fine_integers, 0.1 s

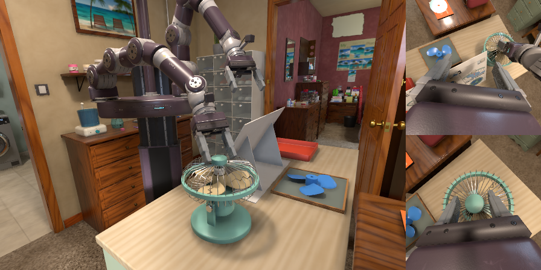R 542 290 206, 60 23 -77, 35 -94 0, 64. L 340 414 374, 63 16 -76, 25 -97 0, 94. Base. Camera 1057 235 407, -96 2 -26, 4 100 -5
54234,29033,20648,-27932,-5093,-10137,6391,33964,41401,37424,-28438,-3600,-10480,9400,0,0,0

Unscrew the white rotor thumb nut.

54279,29017,20586,-27946,-5095,-10114,2392,34000,41420,37406,-28445,-3601,-10471,9400,-6,3,-4
